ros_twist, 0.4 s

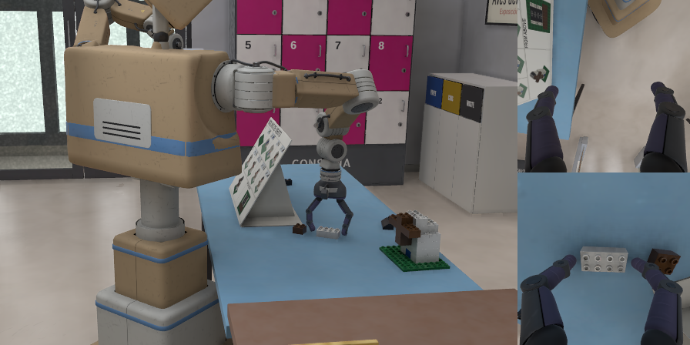R 406 -278 24, 0 0 -100, -26 97 0, 77, tips 0 -47 146, 0 47 146. L 309 240 295, 0 0 -100, -86 50 0, 126, tips 0 75 146, 0 -73 147. Base. Camera -1145 -1106 629, 80 55 -24, 57 -82 1

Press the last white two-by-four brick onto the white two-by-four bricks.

right_twist: {linear: {x: 0.000, y: 0.000, z: 0.000}, angular: {x: 0.00, y: 0.00, z: 0.00}}
right_gripper: {position: 0.066}
right_thumb: {thumb_x: 0.000, thumb_y: 0.013, thumb_z: 0.000}
right_index: {index_x: 0.000, index_y: -0.019, index_z: 0.001}
left_twist: {linear: {x: 0.000, y: 0.000, z: 0.000}, angular: {x: 0.00, y: 0.00, z: 0.00}}
left_gripper: {position: 0.126}
left_thumb: {thumb_x: 0.000, thumb_y: 0.000, thumb_z: 0.000}
left_index: {index_x: 0.000, index_y: 0.000, index_z: 0.000}
cmd_vel: {linear: {x: 0.000, y: 0.000}, angular: {z: 0.000}}
